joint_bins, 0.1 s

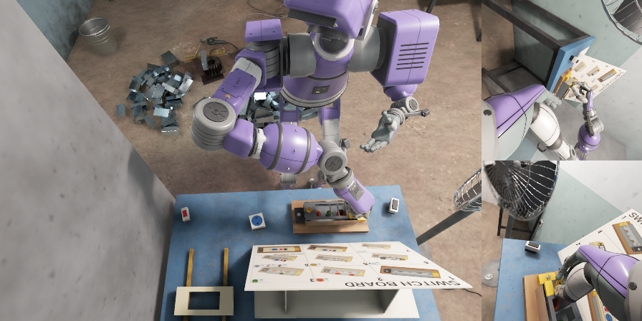R joints 134 27 -114 118 62 -44 58, 456 43 926, 0 0 -100, 66 75 0, 7, tips 16 36 124, 23 60 124, 6 57 125, -10 43 56. L joints -37 15 17 131 -38 57 -143, 214 157 952, 34 -63 70, -69 34 64, 96, tips 15 12 123, 21 -106 124, 4 -106 125, -13 -107 122. Torso joints 395. Base. Camera 758 -184 1732, -51 -10 -86, -1 99 -12

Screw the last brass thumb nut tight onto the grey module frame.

128 128 128 128 128 128 128 0 128 128 128 128 128 128 128 128 128 128 128 128 128 128 128 128 128 128 128 255 128 128 128 128 128 128 128 128 128 128 128 128 128 128 128 128
